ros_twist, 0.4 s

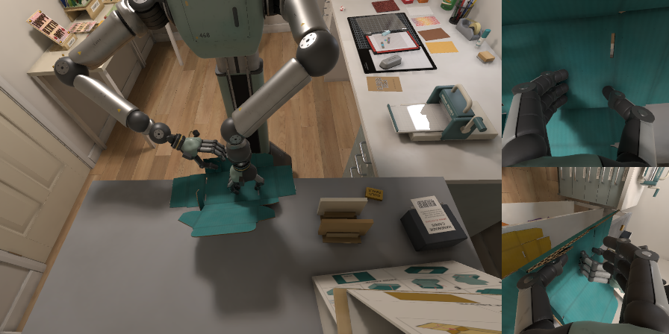R 420 -47 888, 13 81 -57, -19 59 79, 54, tips 0 -37 145, 23 35 146, 0 35 146, -23 36 146. L 510 65 840, -1 -1 -100, 4 100 -1, 52, tips 0 36 144, 23 -34 146, 0 -34 146, -23 -36 146. Base. Camera 981 194 1666, -56 -12 -82, -5 99 -11

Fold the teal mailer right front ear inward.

right_twist: {linear: {x: 0.008, y: -0.006, z: 0.040}, angular: {x: 0.00, y: 0.00, z: 0.00}}
right_gripper: {position: 0.066}
right_thumb: {thumb_x: 0.000, thumb_y: -0.020, thumb_z: -0.003}
right_index: {index_x: 0.000, index_y: 0.016, index_z: -0.002}
right_middle: {middle_x: 0.000, middle_y: 0.018, middle_z: 0.001}
right_ring: {ring_x: 0.000, ring_y: 0.020, ring_z: -0.002}
left_twist: {linear: {x: 0.000, y: 0.000, z: 0.000}, angular: {x: 0.00, y: 0.00, z: 0.00}}
left_gripper: {position: 0.054}
left_thumb: {thumb_x: 0.000, thumb_y: 0.000, thumb_z: 0.000}
left_index: {index_x: 0.000, index_y: 0.000, index_z: 0.000}
left_middle: {middle_x: 0.000, middle_y: 0.000, middle_z: 0.000}
left_ring: {ring_x: 0.000, ring_y: 0.000, ring_z: 0.000}
cmd_vel: {linear: {x: 0.000, y: 0.000}, angular: {z: 0.000}}
